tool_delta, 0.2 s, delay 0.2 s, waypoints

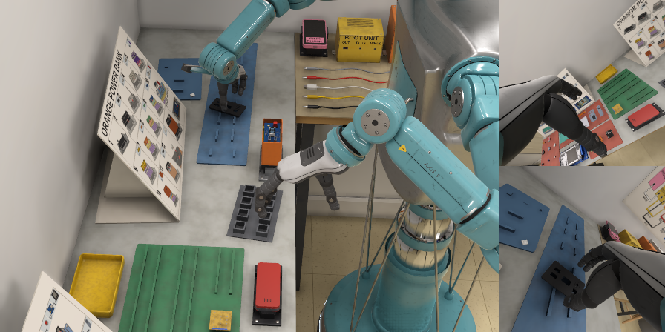R -38 1124 1506, -1 100 4, 43 -3 90, 63, tips 15 8 124, 24 85 126, 6 86 125. L 88 817 806, 0 100 0, 100 0 5, 96, tips 15 12 123, 21 -106 124, 4 -106 125. Base. Camera 1997, 1 67 74, 100 -1 0

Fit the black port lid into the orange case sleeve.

R500500524502497499499t501501500i500499500m500499500 L500500500500500500500 B500500500
